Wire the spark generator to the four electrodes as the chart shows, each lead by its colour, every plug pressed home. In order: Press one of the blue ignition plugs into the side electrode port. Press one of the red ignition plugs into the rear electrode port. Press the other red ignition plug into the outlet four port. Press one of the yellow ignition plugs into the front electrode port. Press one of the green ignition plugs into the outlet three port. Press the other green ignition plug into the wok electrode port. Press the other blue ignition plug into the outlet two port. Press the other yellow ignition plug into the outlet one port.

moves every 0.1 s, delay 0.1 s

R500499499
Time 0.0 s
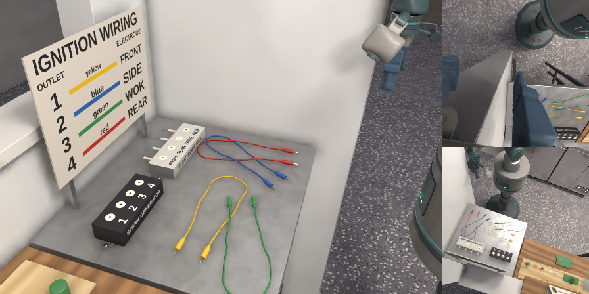C534 R606603471500600500448500415090e631458426

R500501499
R501507499e500508500
R501515498e500517499
R501523498e499524501
R500527499e497525505
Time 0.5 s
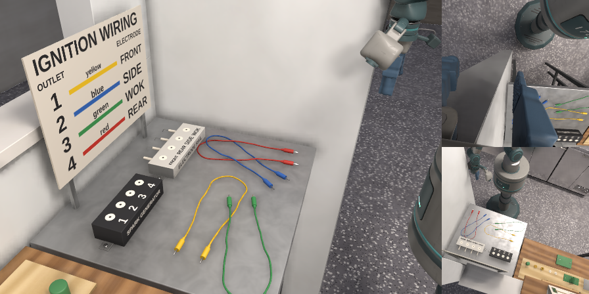C534 R606607471500600500448500415090e631462426

R500526499e498524504
R500523499e499523501
R501520498e500522499
R501520498e500522500
R501521499e500522501
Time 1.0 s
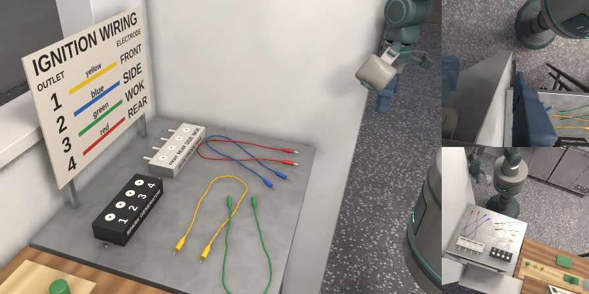C534 R606620471500600500448500415090e630474427

R500520499e500522499
R500515499e503521494
hold
hold
hold
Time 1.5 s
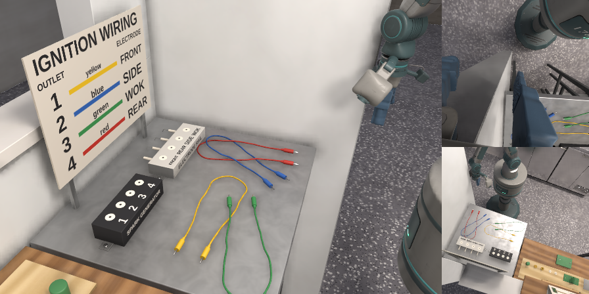C534 R606627471500600500448500415090e631484425

hold
hold
hold
R496499488499501500465
R491500476497501500460
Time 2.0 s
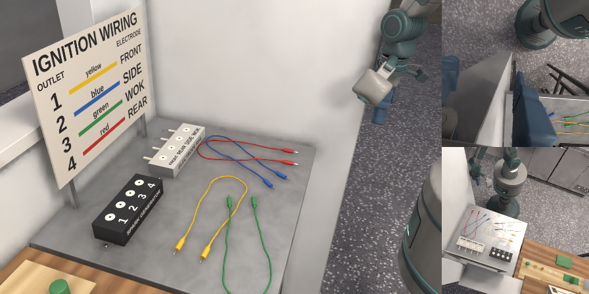C534 R606627471500600500448500415090e631483425

R484505461495502499460
R477511454493503499460
R468516455491504498460
R461518462489504497480
R452518472487504494500
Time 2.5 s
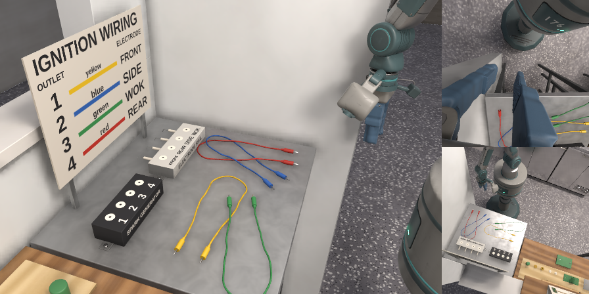C534 R595632452503599489444492418031e624484424

R446517481485505492500
R443516490483506490500
R443516495482506488500
R444515499480506486500
R445514500479506485500
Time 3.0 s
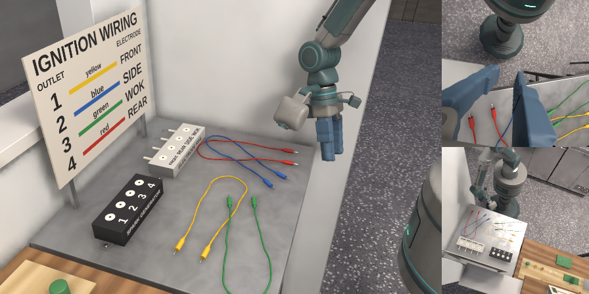C534 R570640445516592466435484426030e598499437

R449512502479507483500
R453511502479507483500
R457510502479507482500
R459510501479507483500
R466509500482507484500
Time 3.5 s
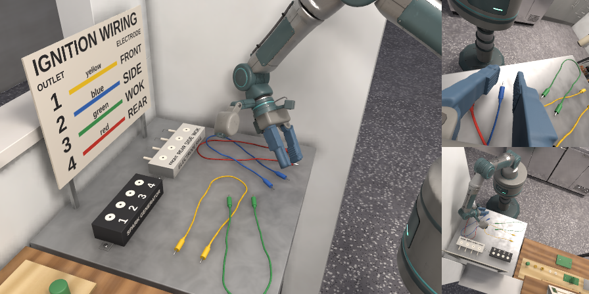C534 R542647446537563431421482441030e574532451

R474508500485506487500
R484506499490504492500
R491505499494502496500
R496502499
hold
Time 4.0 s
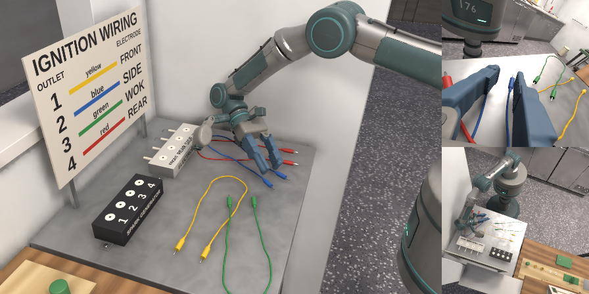C534 R532650446541542419415486450030e565561456

hold
hold
R501499499
hold
R501499499
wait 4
R501498499
hold
R501498498
hold
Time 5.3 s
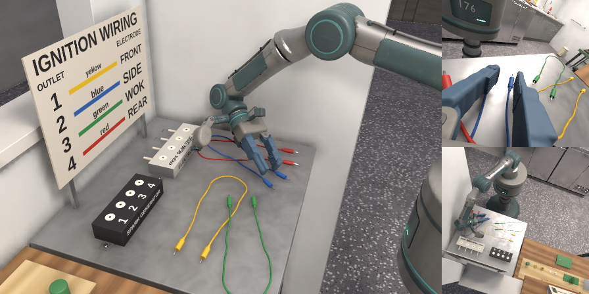C534 R532651446540542419415486450030e565562457

R501498499
hold
R501501497500500500492
R500505493
R500508489500500500487
R501509489
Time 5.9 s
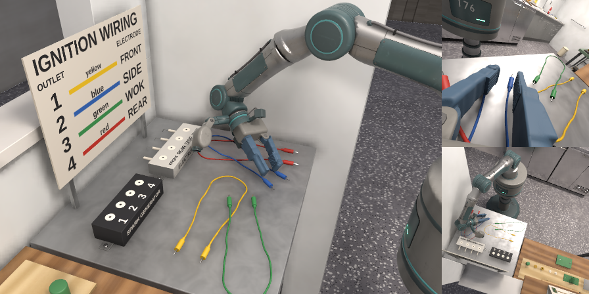C534 R532651445540542419415486450030e565562456

R502509490
R503508493
R503507495
R503506497
R502504497
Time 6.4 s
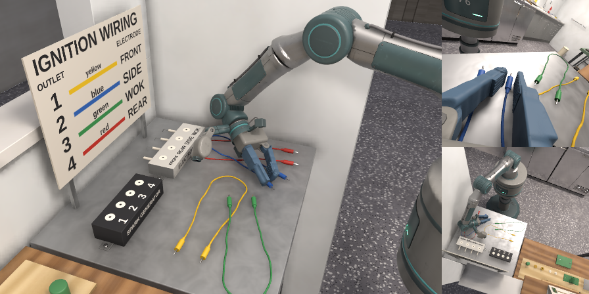C534 R532656441540542419415486450017e564563455

R502505496
hold
R501505496
R501505496
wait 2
R501503496
R501502496499500502484
hold
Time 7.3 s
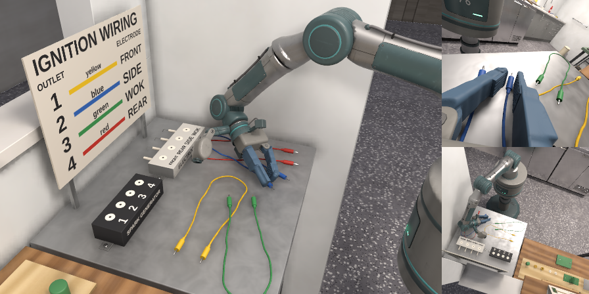C534 R533656441541542419415487450016e563564455

hold
hold
R501501496500501500500
hold
R501501497
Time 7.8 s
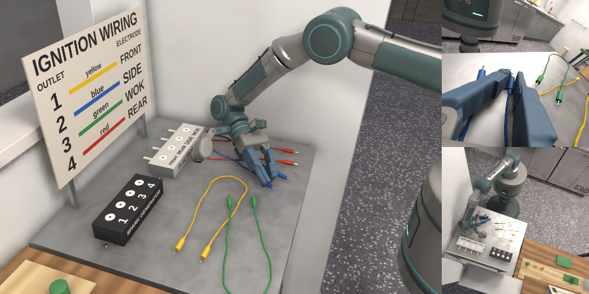C534 R533656441540542419415485450010e564563455

hold
hold
R499492500503498503500
R495482503507497506500
R487473510512494511500
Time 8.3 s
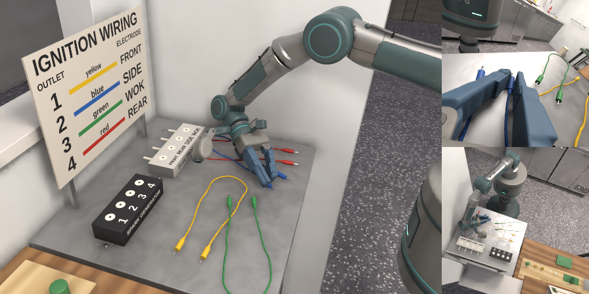C534 R532656440540543419415485450010e564562455

R479472517517491516500
R472476522520490519500
R468480524520491519500
R467484526520491519500
R465486527520491519500
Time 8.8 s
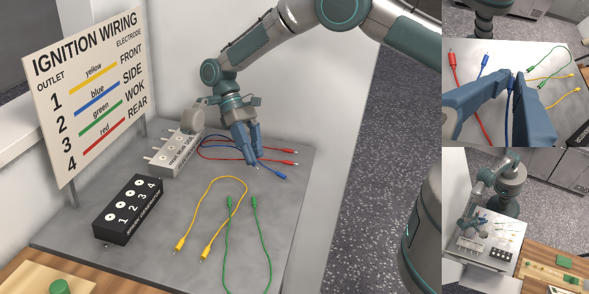C534 R521644449534573440428480434010e566542447

R464489527521492520500
R463491527521493521500
R462492528520493521500
R461493529519493521500
R460495529519493522500
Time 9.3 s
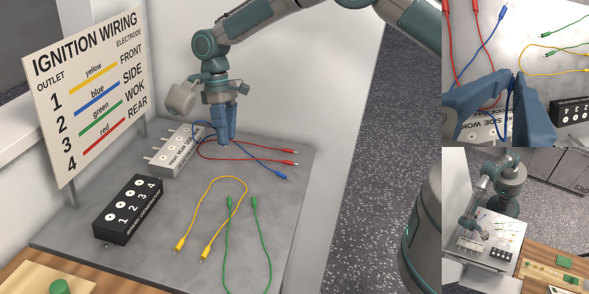C534 R502639463511596473444484418010e568530441

R461497529519494523500
R460498528519495523500
R461501527518496523500
R465505523516497521500
R473507519513498518500
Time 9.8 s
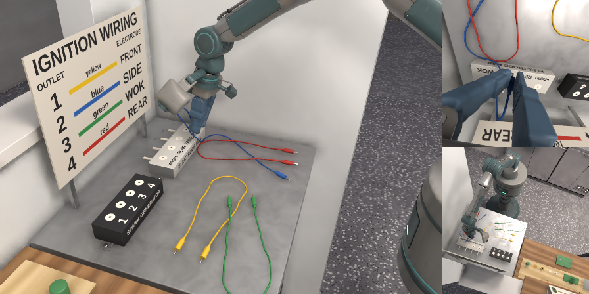C534 R482638477476597504458493409010e570525438

R484508512508498512500
R493508506504499507500
R498505502
hold
hold
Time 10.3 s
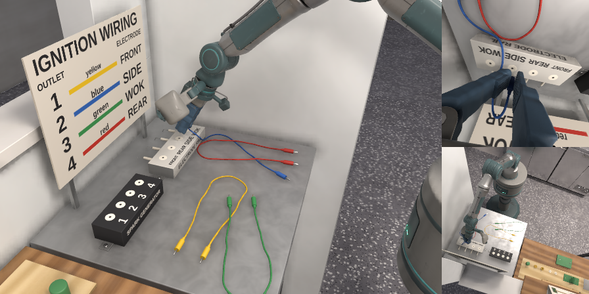C534 R473642483458589515461497408010e569527438

hold
hold
R501502501500500498500
R500504502500499497500
R499505502499499497500
R500505501499499497500
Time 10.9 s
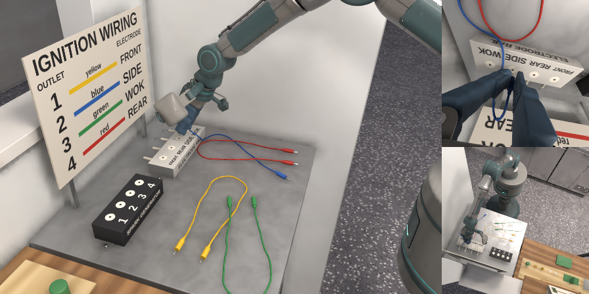C534 R473644483460591514462498408010e568529439

R501505500
R501504499
R501503500
R501503500
R501504500
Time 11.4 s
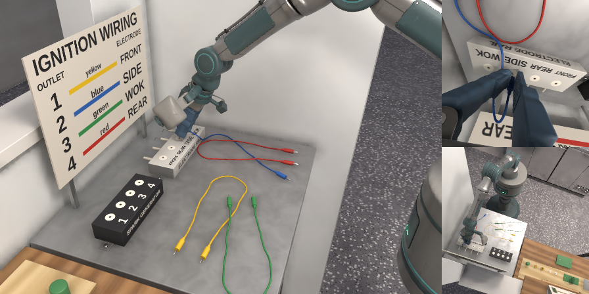C534 R473647484462592513462498407010e567532439

R501503499
R501504499500500500500
hold
hold
R501500499
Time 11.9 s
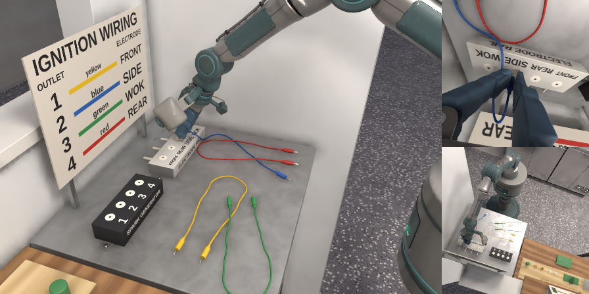C534 R472647484461591514462498407010e566532439

R501497499
R501495499501500502500
R501494499502499505500
R502496499502499505500
R501499500
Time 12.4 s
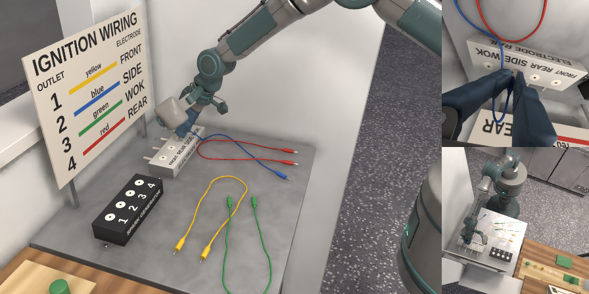C534 R472646483459590515463498407010e567530439

R501503500
R501504500
R501504500500500501500
R501504500
R501504499500500500500
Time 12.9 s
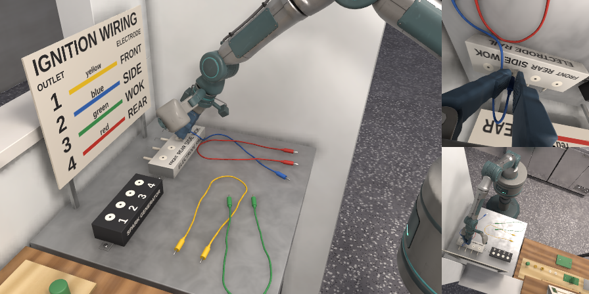C534 R472647484456588516463498407010e567530439

R501503499
hold
hold
R502503499497500493500
R503506499494500485500
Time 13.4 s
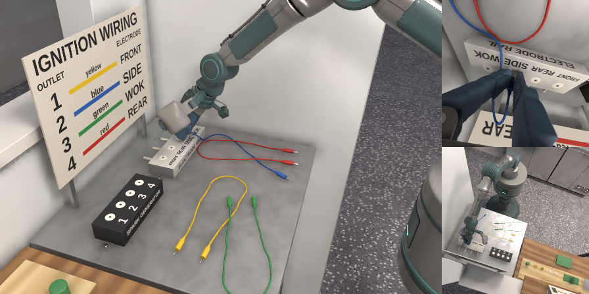C534 R472648484457589516463499407009e567531439

R505509499492500481500
R506509499492500481500
R506511499494500486500
R505514499497500491500
R505515499
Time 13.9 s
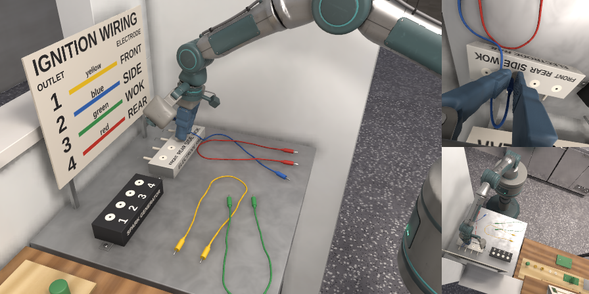C534 R473649483481598506463498407009e562543441

R505513499499500497500
R503506500
R502499500
R502498500
hold
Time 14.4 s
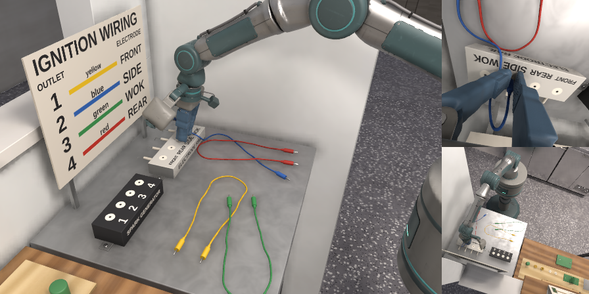C534 R473650483484599504463498407009e561545442

hold
R502498500500500500510
R502498500500500499507
hold
R501498499
hold
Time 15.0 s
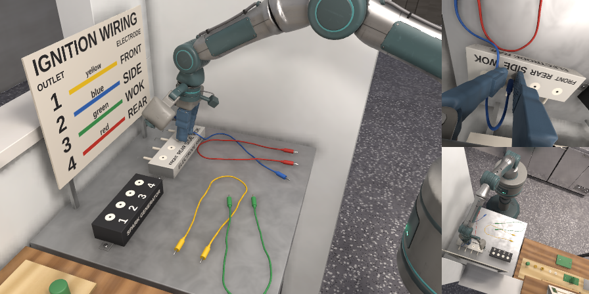C534 R474650483485599504463498407016e561545442

hold
hold
R507488498
R514476495
R523462492497498497500
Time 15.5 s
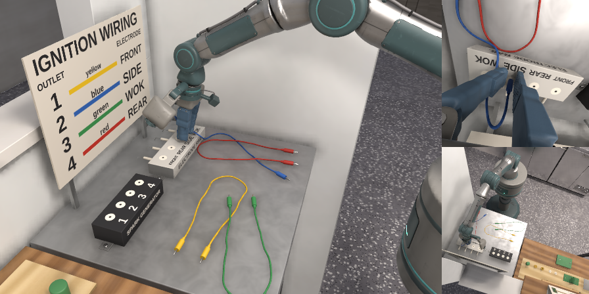C534 R475648483485599504463498407016e561544441

R531457489494495492500
R536455489491492486500
R541457490489491482500
R545460491488491480500
R550464492489491479504
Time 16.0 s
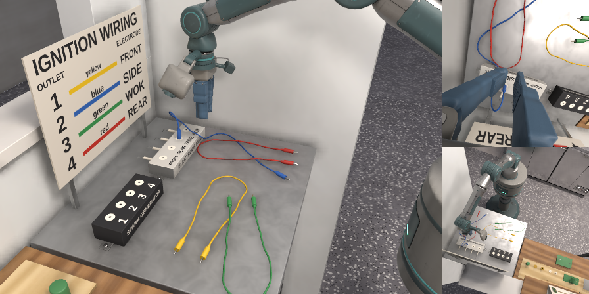C534 R491627478503600492473493404016e568531440

R555471493490491478500
R558479495490491477509
R560491498491492477500
R560503500492492477503
R557515501493492476500
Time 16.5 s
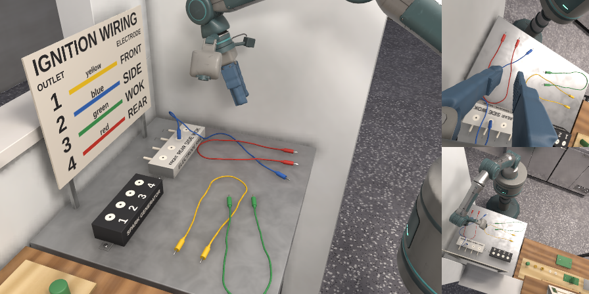C534 R518617476540590480484485402028e570529443

R553525502494493476500
R547534503495493476500
R541540503497493476500
R535544502498493476500
R530545502499494477500
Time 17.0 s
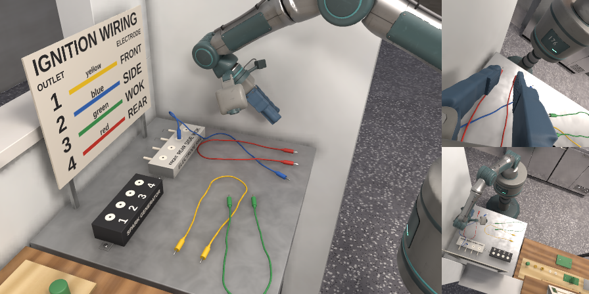C534 R542633478573565480489482402028e566541447

R523541501500495481500
R517534500501496485500
R511523499501497490500
R507514499500498494500
R503505500
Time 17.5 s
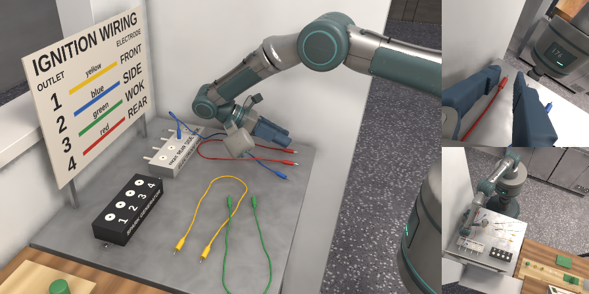C534 R550650478589543486491485402028e559565449

hold
hold
R501499499
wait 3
R502501501501501500494
R503504504501501500492
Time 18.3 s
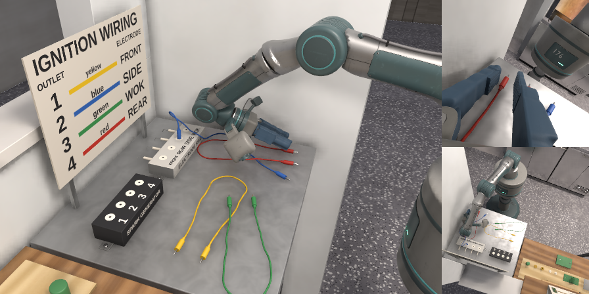C534 R551651478590542486492485401028e559567449

R503505505500501500500
R502504504
R503504501500501500500
R505505500
R505505499
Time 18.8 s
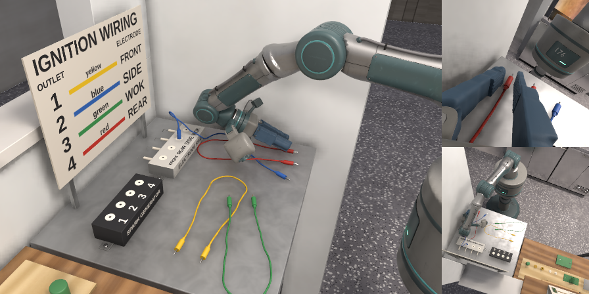C534 R552653480590541485491485402020e560570451

R505505499
R504504499
R503504499
hold
hold
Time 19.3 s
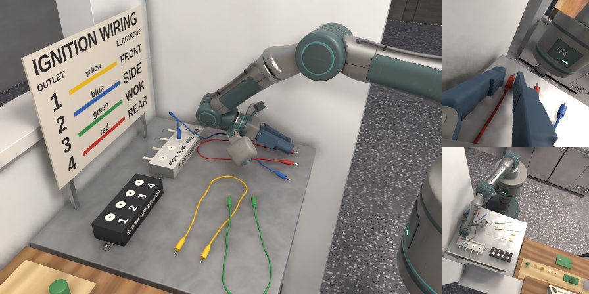C534 R553656480590541485490486402020e560571451

R502502499499500501480
hold
hold
hold
R501500498500500500500
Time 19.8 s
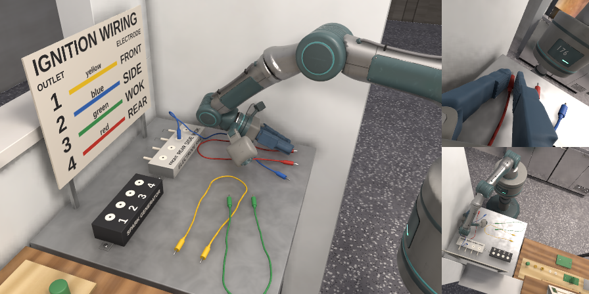C534 R553657480590542485490485402010e560571451

hold
hold
hold
R497489498500501504500
R490477497499502509500
R476466495499505517500
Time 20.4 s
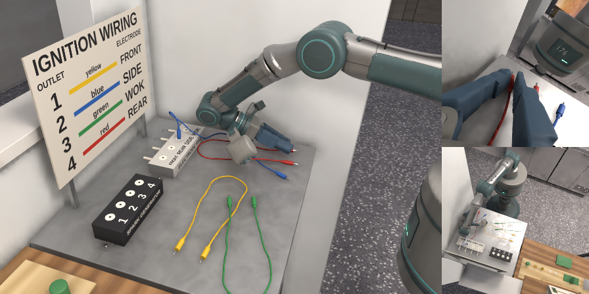C534 R552655480588544484490485402010e560570451

R464464493500508524500
R453465493501509528500
R449470492502510528500
R445475492503510528500
R443478492505510528500
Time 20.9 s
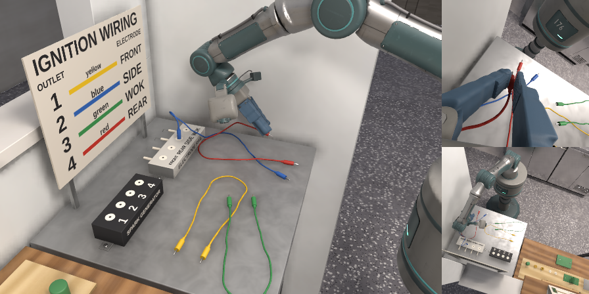C534 R531639477560576475484480403010e564547449

R442480492507510528500
R441482493508511528500
R440486493509511527500
R440489494510512527500
R439493494512512526500
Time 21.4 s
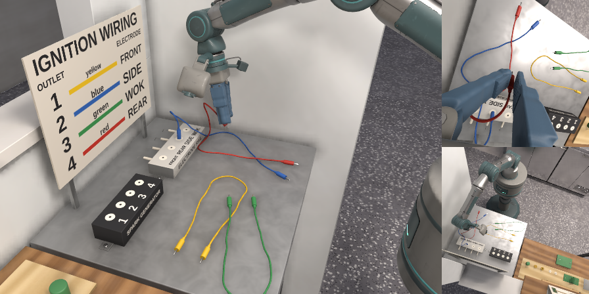C534 R505631474520595478476483404010e568533444

R440497495513512526500
R442506494514512525500
R446515495515512524500
R459523497514511520500
R474526499511509517500
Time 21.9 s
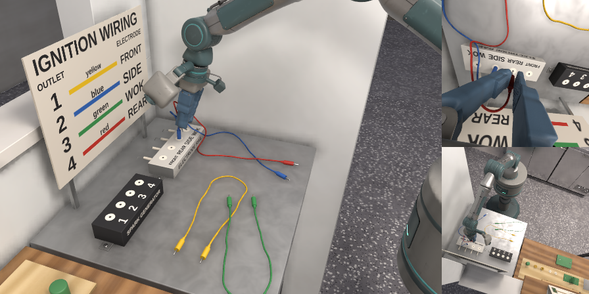C534 R473633471473596503460491409010e568526435

R488522500507506512500
R497515500504503507500
R500507499
hold
hold
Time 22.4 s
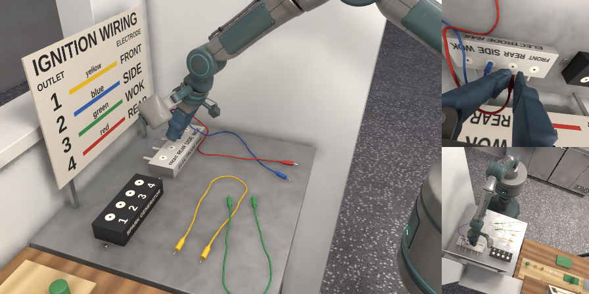C534 R468641471461591513454493411010e566527432

R502499500
hold
hold
hold
hold
hold
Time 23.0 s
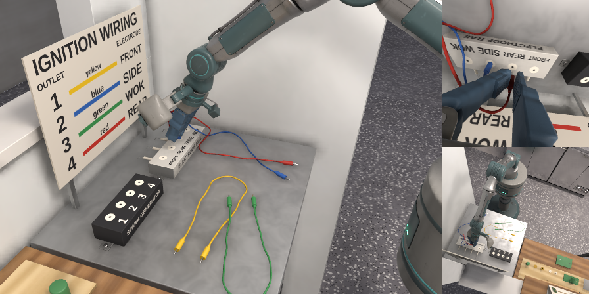C534 R468641471461591513454493411010e566528432

hold
hold
hold
hold
hold
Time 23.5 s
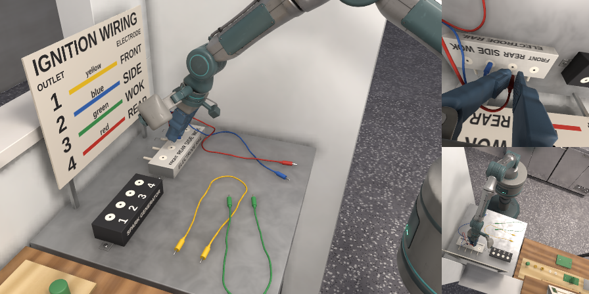C534 R468641471461591513454493411010e566528432

hold
hold
hold
hold
hold
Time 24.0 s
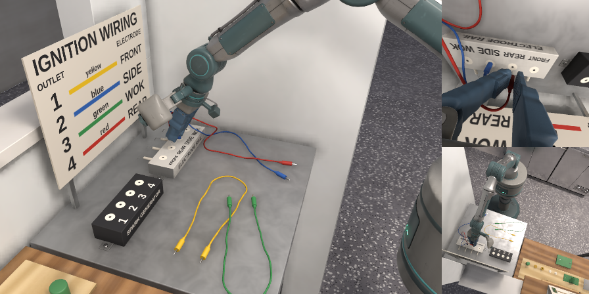C534 R468641471461591513454493411010e566528432

hold
R501502500501499501500
R501506500502498501500
R501508500502498501500
R501507499
